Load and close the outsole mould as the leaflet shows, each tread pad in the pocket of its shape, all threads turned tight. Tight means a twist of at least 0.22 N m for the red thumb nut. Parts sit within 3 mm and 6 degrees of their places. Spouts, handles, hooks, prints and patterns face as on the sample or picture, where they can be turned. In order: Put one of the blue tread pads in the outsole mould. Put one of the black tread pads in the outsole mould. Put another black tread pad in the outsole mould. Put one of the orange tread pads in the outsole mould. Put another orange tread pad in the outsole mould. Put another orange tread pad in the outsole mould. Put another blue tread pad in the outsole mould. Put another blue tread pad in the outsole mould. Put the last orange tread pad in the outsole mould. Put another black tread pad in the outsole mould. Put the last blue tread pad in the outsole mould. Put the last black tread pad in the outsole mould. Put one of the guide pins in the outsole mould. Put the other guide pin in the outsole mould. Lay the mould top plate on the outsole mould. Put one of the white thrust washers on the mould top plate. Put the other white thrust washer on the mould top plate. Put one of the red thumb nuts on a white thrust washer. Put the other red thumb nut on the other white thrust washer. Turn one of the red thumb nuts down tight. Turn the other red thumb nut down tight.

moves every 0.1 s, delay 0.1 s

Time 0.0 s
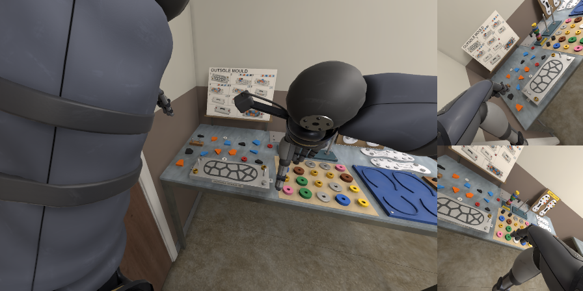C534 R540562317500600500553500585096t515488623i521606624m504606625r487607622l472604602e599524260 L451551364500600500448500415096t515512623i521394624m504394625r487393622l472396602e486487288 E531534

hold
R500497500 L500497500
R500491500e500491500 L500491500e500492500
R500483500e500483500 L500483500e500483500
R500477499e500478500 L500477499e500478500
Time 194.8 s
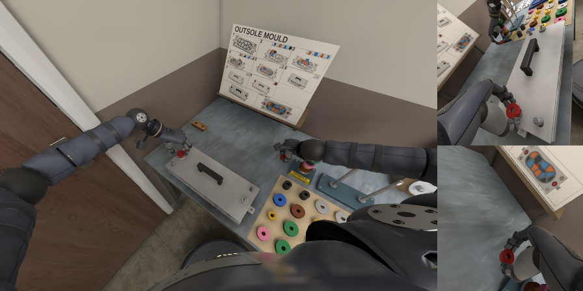C552 R575646346500600500510499600026t515525625i523566626m507567626r490540560l479539555e631563278 L459637346501600497401501486026t516475624i524433626m506434625r490457556l478458551e393579281 E486552

R477494477500469500500
R477494477500469500500r500501498l500501498
R478493477500469500500
R478492478499469500500
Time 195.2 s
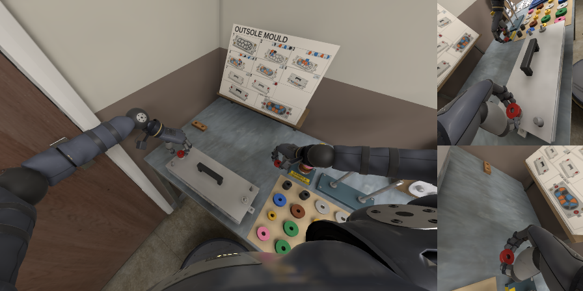C552 R565643336501600501464499593026t515525625i523566626m507567626r490540558l479540552e632557274 L459637346501600497401501486026t516475624i524433626m506434625r490457556l478458551e393579281 E486552

R478491478499469500500
R477491478500470501500r499501499l500501499
R477492478500469501500
R478491478500469500500
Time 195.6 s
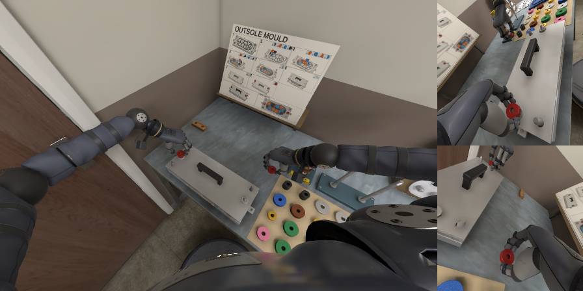C552 R555640326500600500427500568026t515525625i523566626m507567626r490541557l478541551e633554273 L459637346501600497401500486026t516475624i524433626m506434625r490457556l478458551e393579281 E486552

R478491477500469500500r500502499l500501500
R477491477500469500500
R477492477500468500500
R477492477500468500500
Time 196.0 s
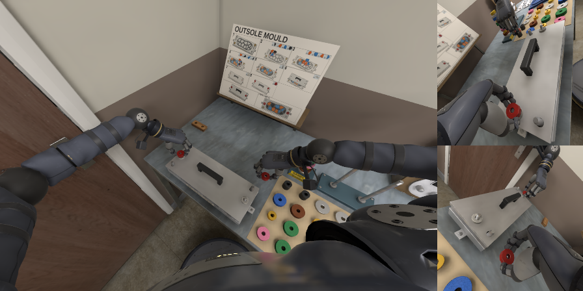C552 R545636317500600501404500529026t515525625i523566626m507567626r490543556l478542551e632556274 L459637346501600497401500486026t515475624i524433626m506434625r490457556l478458551e393579281 E486552

R477493477500469500500
R477493477500469500500
R478494478500469500500e485523523
R478495478500470500500e483523525
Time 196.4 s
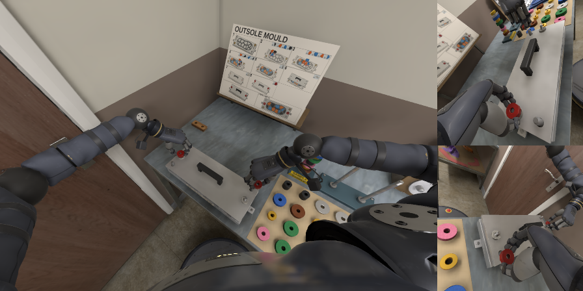C552 R536633307500600501402500483026t515525625i523566626m507567626r490543556l478542551e629565280 L459637346501600497401500486026t515475624i524433626m506434625r490457556l478458551e393579281 E486552

R479497479499471499500e480525527
R481498480499473499500
R485500486500480500500 Lt500492498m500502500
R490503491500488500500
